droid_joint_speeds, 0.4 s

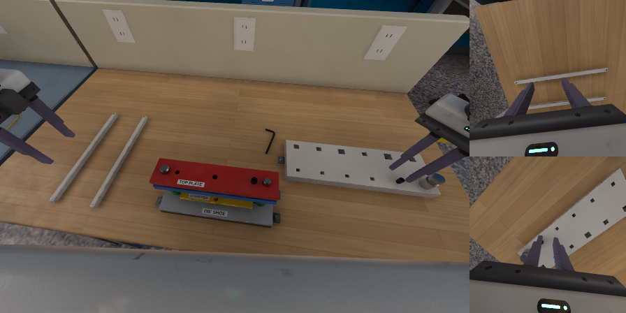R joints 107 83 -103 118 94 -92 -90, 362 -387 82, -1 1 -100, 81 58 0, 28. L joints 119 81 -117 102 -85 91 -76, 400 461 88, 0 0 -100, 99 -10 0, 73. Torso joints 343. Camera 141 2 450, 56 2 -83, 4 -100 0

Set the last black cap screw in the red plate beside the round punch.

[-0.19, 0.07, -0.09, -0.16, -0.15, 0.22, -0.53, 0.78, 0.00, 0.00, 0.00, 0.00, 0.00, 0.00, 0.00, 0.43, 0.000]
